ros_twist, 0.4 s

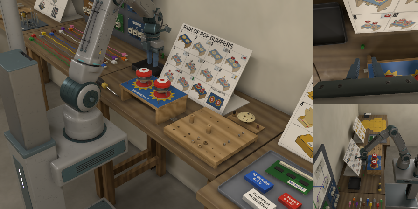R 522 142 99, 1 -1 -100, -1 -100 1, 30. Base. Camera -474 -1009 821, 56 63 -53, 75 -66 1

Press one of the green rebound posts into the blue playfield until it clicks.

twist: {linear: {x: 0.032, y: 0.020, z: -0.148}, angular: {x: 0.02, y: 0.04, z: 0.00}}
gripper: {position: 0.030}
cmd_vel: {linear: {x: 0.000, y: 0.000}, angular: {z: 0.000}}
